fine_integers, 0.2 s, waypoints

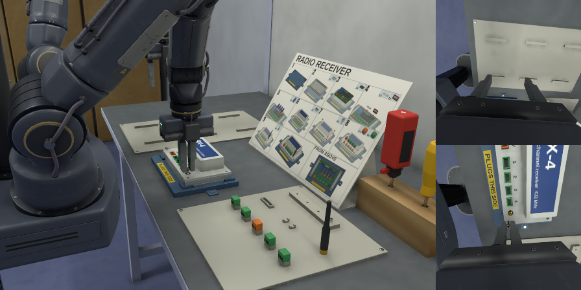R 334 -61 58, 0 0 -100, 100 0 0, 8. L 393 326 166, 0 0 -100, 100 -1 0, 72. Base. Camera 82 -869 443, 35 86 -37, 93 -37 0
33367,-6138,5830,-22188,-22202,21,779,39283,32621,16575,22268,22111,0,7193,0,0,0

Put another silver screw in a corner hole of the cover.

33288,-6243,5280,-22187,-22201,15,0,39273,32618,16580,22274,22116,12,7193,19,7,-1
